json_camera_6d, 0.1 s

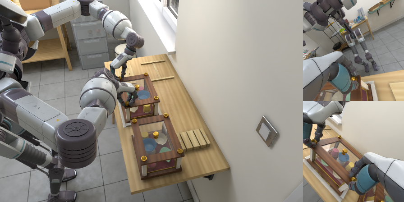R -138 6 1287, -2 72 69, 88 -32 36, 14, tips 22 40 153, 34 73 154, 9 74 154. L -199 -151 1447, 0 73 69, 82 -40 42, 14, tips 21 -40 153, 33 -73 153, 9 -75 154. Base. Camera 1067, 1 -72 -70
{"right": {"position": [-0.138, 0.006, 1.287], "rotation": [-0.482, -0.614, 0.625, 0.876, -0.325, 0.356], "gripper": 0.014, "thumb": [0.022, 0.040, 0.153], "index": [0.034, 0.073, 0.154], "middle": [0.009, 0.074, 0.154]}, "left": {"position": [-0.199, -0.151, 1.447], "rotation": [-0.579, -0.559, 0.594, 0.816, -0.397, 0.421], "gripper": 0.014, "thumb": [0.021, -0.040, 0.153], "index": [0.033, -0.073, 0.153], "middle": [0.009, -0.075, 0.154]}, "base": [0.000, 0.000, 0.000]}

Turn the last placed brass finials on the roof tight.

{"right": {"position": [-0.136, 0.006, 1.287], "rotation": [-0.104, -0.689, 0.717, 0.995, -0.067, 0.081], "gripper": 0.000, "thumb": [0.021, 0.054, 0.149], "index": [0.033, 0.068, 0.152], "middle": [0.009, 0.069, 0.152]}, "left": {"position": [-0.200, -0.150, 1.446], "rotation": [-0.195, -0.685, 0.702, 0.981, -0.128, 0.148], "gripper": 0.000, "thumb": [0.020, -0.053, 0.149], "index": [0.033, -0.071, 0.153], "middle": [0.008, -0.069, 0.151]}, "base": [0.000, 0.000, 0.000]}
